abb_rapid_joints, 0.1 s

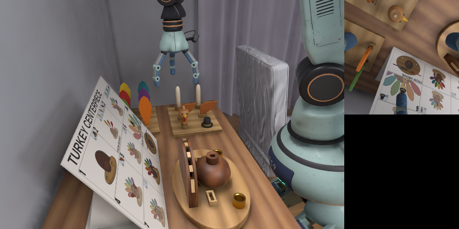R joints 26 0 109 5 62 -118, 351 -163 232, 1 0 -100, 0 100 0, 122, tips 0 -69 147, 60 34 147, -60 34 147. Torso joints 202. Base. Camera 427 559 481, -7 -88 -47, -99 11 -6
MoveAbsJ [25.9,-0.4,108.7,5.5,62.2,-118.2], vmax, fine, tool0;
g_MoveTo 121.9;
Set_thumb [0.0,-69.4,146.7];
Set_index [59.6,34.3,146.9];
Set_middle [-59.6,34.3,146.9];
Set_torso [202.1];
Set_base [0.0,0.0,0.0];

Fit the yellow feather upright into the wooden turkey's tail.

MoveAbsJ [28.5,4.2,102.7,6.1,62.7,-120.9], vmax, fine, tool0;
g_MoveTo 106.1;
Set_thumb [0.0,-64.4,146.7];
Set_index [49.6,29.3,146.9];
Set_middle [-49.6,29.2,146.9];
Set_base [-0.1,0.0,0.0];
